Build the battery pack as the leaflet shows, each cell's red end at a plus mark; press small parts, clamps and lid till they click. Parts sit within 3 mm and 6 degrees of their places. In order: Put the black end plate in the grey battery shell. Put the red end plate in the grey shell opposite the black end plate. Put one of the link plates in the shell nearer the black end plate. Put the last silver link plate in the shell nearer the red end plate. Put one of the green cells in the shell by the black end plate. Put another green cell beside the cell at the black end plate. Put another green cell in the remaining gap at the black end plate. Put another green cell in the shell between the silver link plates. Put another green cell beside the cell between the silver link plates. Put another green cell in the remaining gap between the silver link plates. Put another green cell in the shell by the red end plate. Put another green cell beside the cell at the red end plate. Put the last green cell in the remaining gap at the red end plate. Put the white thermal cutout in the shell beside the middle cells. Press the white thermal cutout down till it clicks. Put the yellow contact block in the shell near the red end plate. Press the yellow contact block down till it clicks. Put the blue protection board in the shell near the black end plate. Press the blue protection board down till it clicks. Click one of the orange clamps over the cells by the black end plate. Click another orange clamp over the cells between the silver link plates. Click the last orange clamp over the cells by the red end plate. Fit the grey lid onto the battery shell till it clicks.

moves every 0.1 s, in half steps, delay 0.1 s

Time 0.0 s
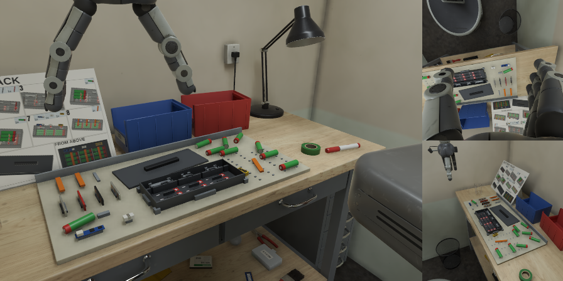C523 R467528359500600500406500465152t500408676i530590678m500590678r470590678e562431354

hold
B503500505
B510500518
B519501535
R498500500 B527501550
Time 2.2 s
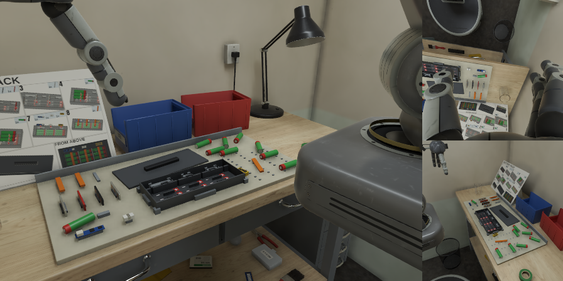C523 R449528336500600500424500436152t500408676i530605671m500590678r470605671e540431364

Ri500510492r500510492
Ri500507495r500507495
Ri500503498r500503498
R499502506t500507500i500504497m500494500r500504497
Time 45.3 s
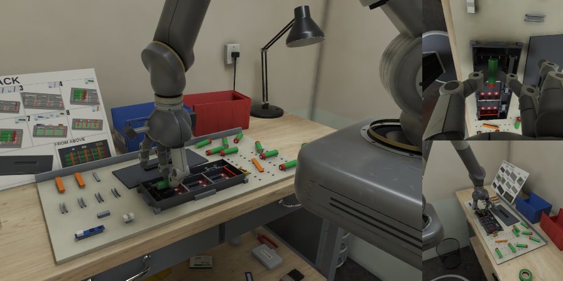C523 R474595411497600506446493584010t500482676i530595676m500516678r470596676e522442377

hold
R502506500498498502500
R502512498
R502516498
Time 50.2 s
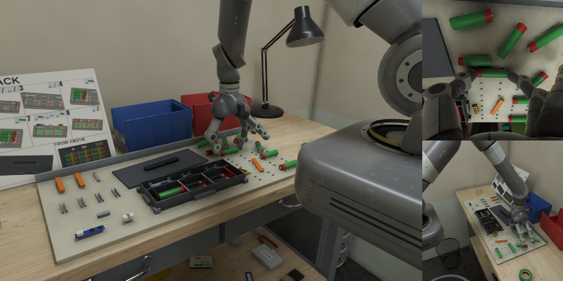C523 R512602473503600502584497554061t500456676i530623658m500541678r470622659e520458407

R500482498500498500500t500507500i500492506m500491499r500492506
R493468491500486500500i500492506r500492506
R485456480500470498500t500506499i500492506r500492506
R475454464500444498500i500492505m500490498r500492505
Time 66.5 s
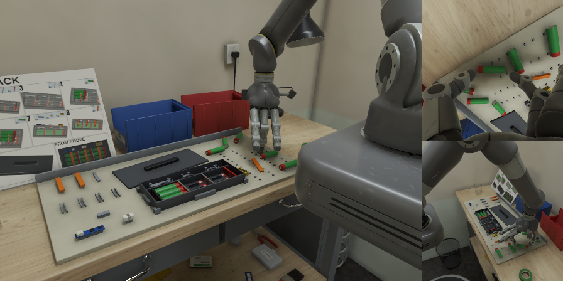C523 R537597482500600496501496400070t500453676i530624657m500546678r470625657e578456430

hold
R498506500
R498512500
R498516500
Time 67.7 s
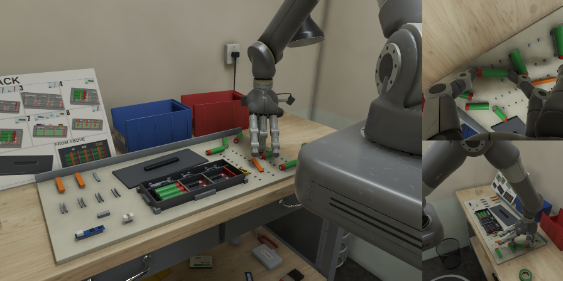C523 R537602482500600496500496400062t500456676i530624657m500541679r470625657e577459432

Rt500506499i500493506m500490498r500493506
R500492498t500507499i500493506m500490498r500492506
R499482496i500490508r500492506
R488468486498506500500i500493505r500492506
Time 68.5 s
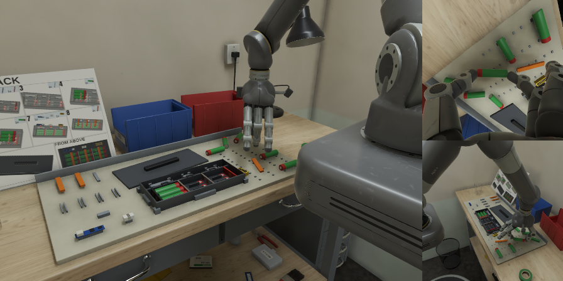C523 R529592472499600496485496401060t500456676i530609669m500540678r470608669e571448422

R422490399500546500500i500495503r500492504
R422498399498548500500i500494503r500492504
R422500399498548500500i500494503r500493504
R422506399500546500500i500496502
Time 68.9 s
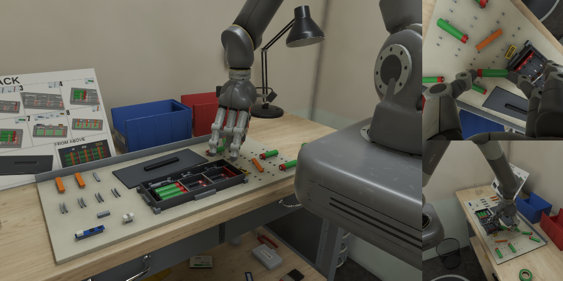C523 R514590453499600497455497411060t500456676i530603673m500540678r470599674e562443414

R420512399500546502500i500496502
R424516404498546502500
R431516411498542500500
R447514433500530500500
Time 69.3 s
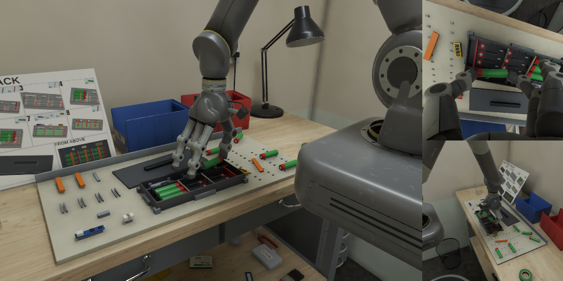C523 R495593428498600497423497436060t500456676i530597676m500540678r470595676e544441404

R468508459500518502500
R487502480498510502500
hold
hold
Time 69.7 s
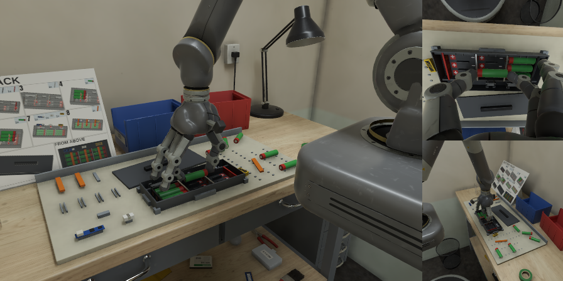C523 R489594420498600497416497446060t500456676i530597676m500540678r470595677e540442401

hold
R502506502502498500500
R501512504
R502516502
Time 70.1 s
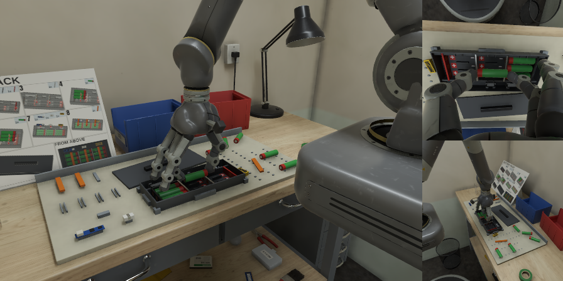C523 R489595420498600498416497446060t500456676i530597676m500540678r470595677e539442402

R500516500t500505499i500499500m500493499
R500510500t500502500m500498500
R500504500t500499500i500501500m500501500
Rt500498500i500501500m500502500
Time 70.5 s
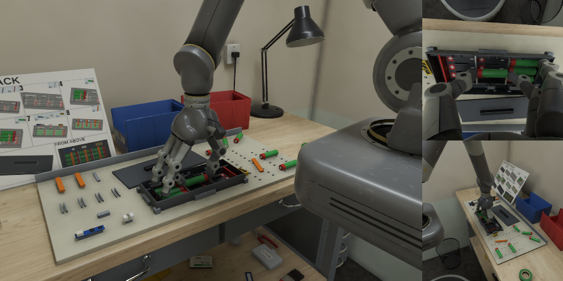C523 R489598420498600498416497445061t500456676i530596676m500541678r470595677e538444403

Rt500498500
Rt500498500
Rt500499500i500511494m500501500r500512493
Ri500516491r500517491
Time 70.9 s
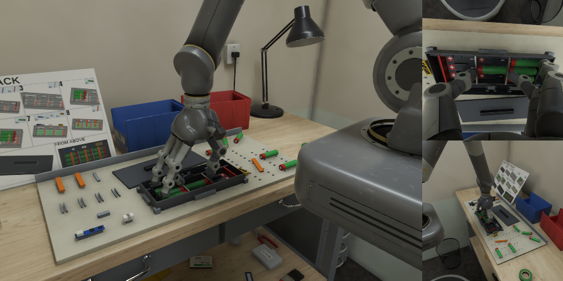C523 R489598420498600498416497445065t500454676i530597676m500542678r470595676e538444403

Ri500516490r500523485
Ri500512491r500517488
R500496500i500506495r500513490
R502488502t500498500i500507494m500503500
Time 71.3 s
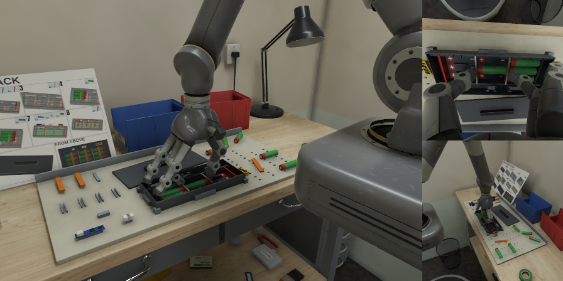C523 R489598420498600498416497445065t500454676i530612667m500543678r470616664e538444403

R506478517500494500500r500504497
R511472536500484500500r500501499
R520472568500470500500m500501500e535498521
R528476595500460500500
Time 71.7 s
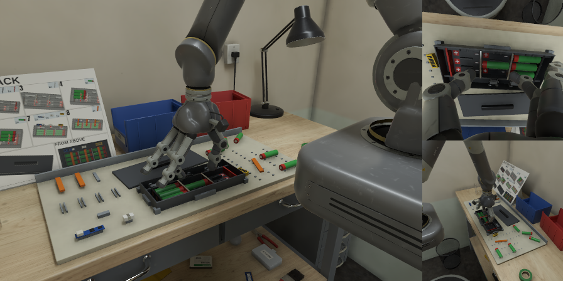C523 R491593426498600498422497438069t500453676i530613666m500545678r470624658e544442405

R532486608498456500500r500502498
R535494615500454500500
R535500617500452500500
R535504615500450500500r500503497
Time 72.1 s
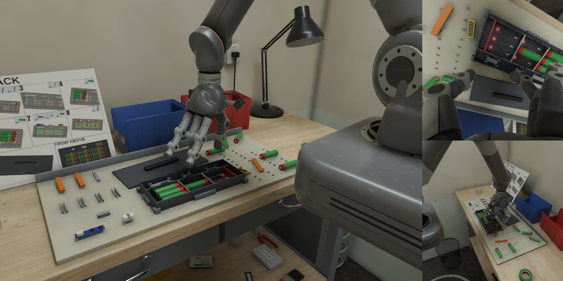C523 R497590447498600497443496418069t500453676i530613666m500545678r470622659e551445414

R535512615502452500500
R533518614502452500500
R534524612502452500500
R531526602502458500500
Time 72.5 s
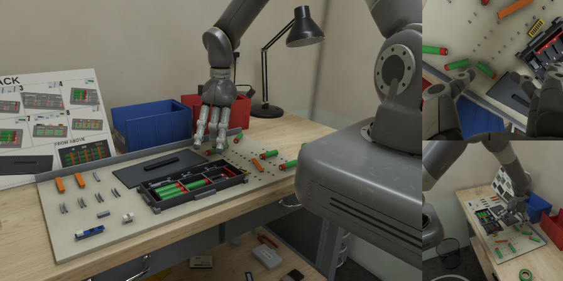C523 R506593476500600496483496402069t500453676i530613666m500545678r470622659e560459431

R523522576502468500500
R513514546502480500500
R505506521502492500500
hold
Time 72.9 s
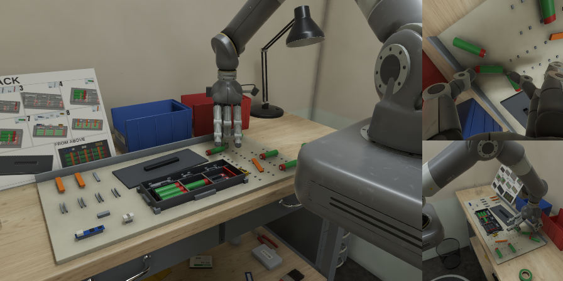C523 R510597490500600495503495400069t500453676i530613666m500545678r470622659e563466437

hold
hold
hold
R500504498
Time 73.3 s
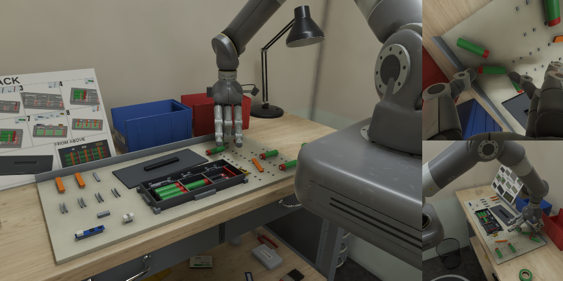C523 R510597491500600496504496400069t500453676i530613666m500545678r470622659e563466437

R500510498
R500518500
R498520500500498500500
R498514500
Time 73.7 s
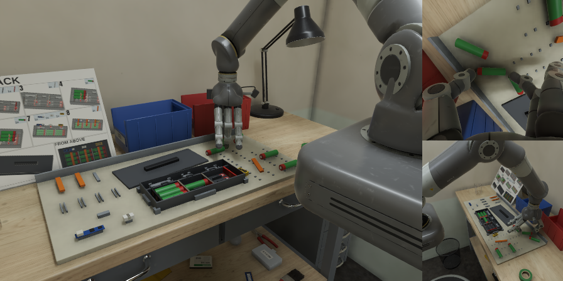C523 R510600491500600496504496400069t500453676i530613666m500545678r470622659e562468438

R500510500t500504500i500511490m500496500r500503498
Rt500505500m500495500
Rt500505500m500495500
Rt500499500m500495500
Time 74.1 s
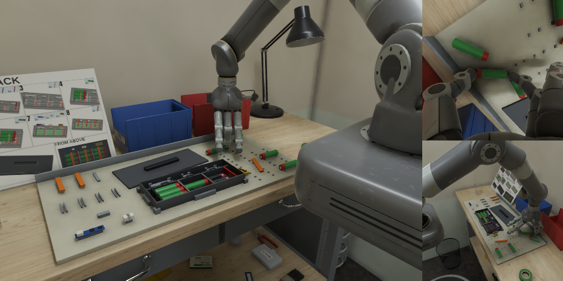C523 R510602491500600496505496400064t500455676i530618663m500542678r470624658e562468439

Rt500501500m500498500
Rt500504499i500504496m500494499r500497503
Rt500508499i500499501m500492499r500493506
R500492500i500495504m500492498r500493506
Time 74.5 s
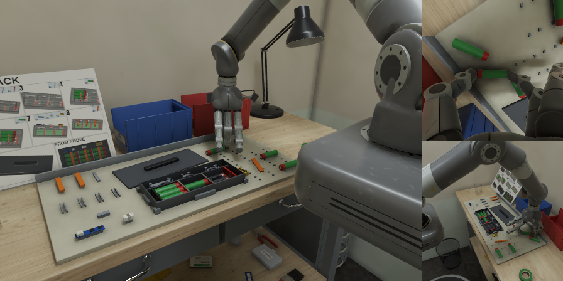C523 R510602491500600496505496400062t500456676i530618663m500541678r470623658e562468439

R499480496500502500500t500507499i500494505m500491498r500492506
R494466483500508500500i500494505m500490498r500492506
R487458466500516500500i500495504r500492506
R477456438500528498500i500496503r500492505
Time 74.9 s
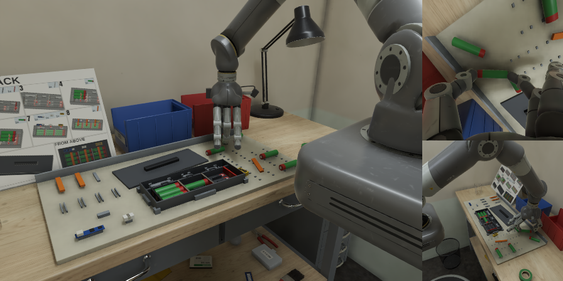C523 R509597488500600496500496400060t500457676i530611668m500540678r470614666e562465437

R469462410498538498500r500492505
R463476397498544500500i500498501r500492505
R460488393500548500500r500492505
R460498391500550500500r500493504
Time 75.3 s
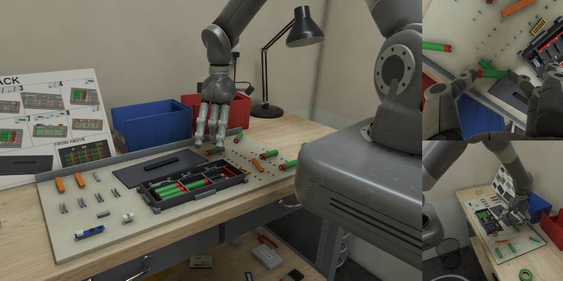C523 R501590465499600497466497406060t500457676i530607671m500540678r470603673e556451423

R462502391498548500500i500497502
R462506391498548500500i500496502
R462510393498548500500
R461514395498546500500r500498501
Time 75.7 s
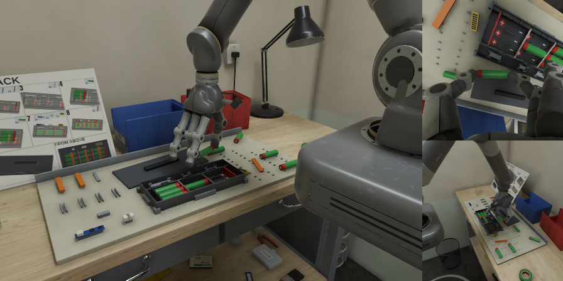C523 R492591441498600497433497425060t500457676i530604672m500540678r470599675e547445411

R466516404498544500500i500496502
R475512427500532500500
R485508455500520500500i500495502
R493502481
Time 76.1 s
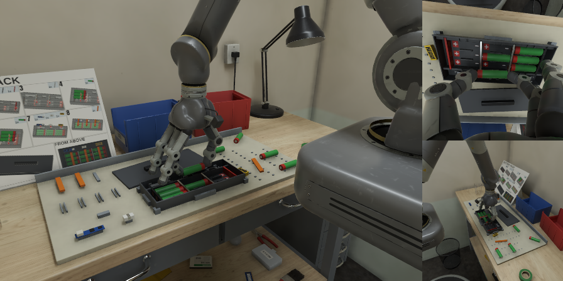C523 R487594426498600498418497443060t500457676i530601674m500540678r470597676e540443404

R499500494i500497501r500499500
Ri500496501
R500500500
Ri500498501r500498500
R502506502500500502500
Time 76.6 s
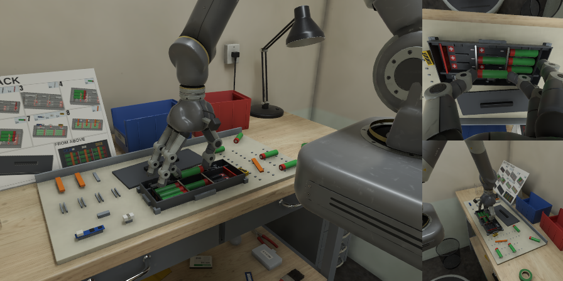C523 R486594424498600498416497445060t500457676i530594676m500540678r470596676e539443403

R502512502
R502514502
R500514502t500505499m500493499
R500512500t500502500m500498500
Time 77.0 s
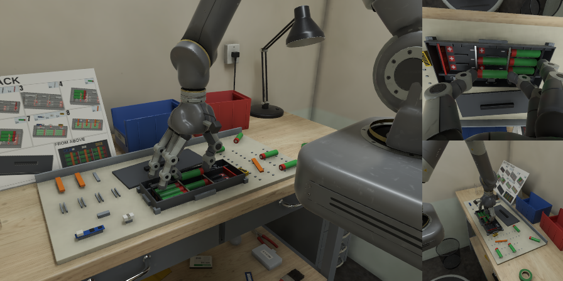C523 R486597425497600497416496445060t500457676i530595676m500540678r470594676e538445405

R500506500t500499500m500501500
R500502500t500498500m500502500
Rt500498500
hold
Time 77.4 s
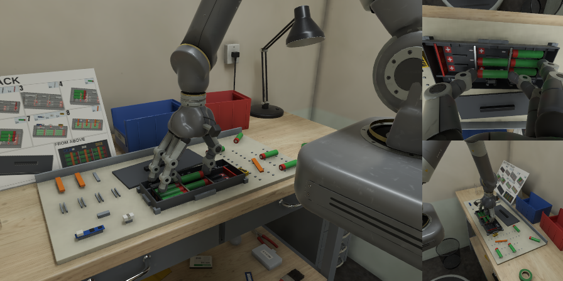C523 R486598425497600498416496445064t500455676i530595676m500543678r470594676e537445405

Ri500511494m500501500r500511495
Ri500519489r500520489
Ri500520488
Ri500518488r500516489
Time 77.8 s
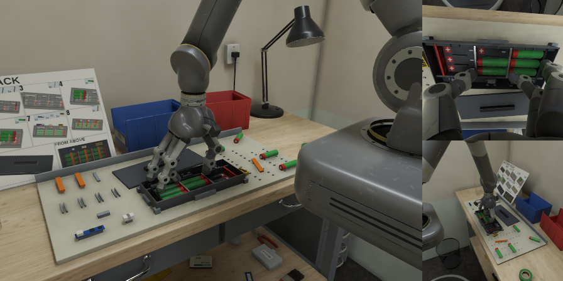C523 R486598425497600498416496445065t500455676i530603672m500543678r470603672e537445405

R500494500i500513491r500512492
R502488502t500497500i500509493m500502500r500509493
R508480517r500506495
R512474540t500498500m500502500r500503497
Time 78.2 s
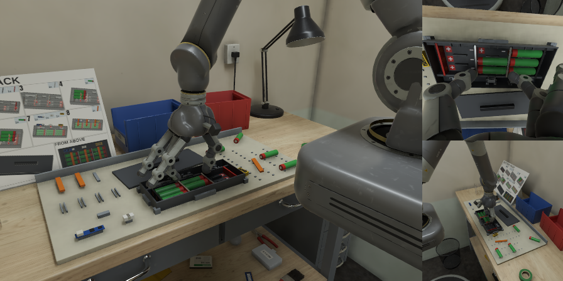C523 R487596425497600498416496445067t500454676i530623658m500544678r470622660e539444405

R521474576500498500500i500501499
R531480604
R537496619498498500500
R538512625r500501500
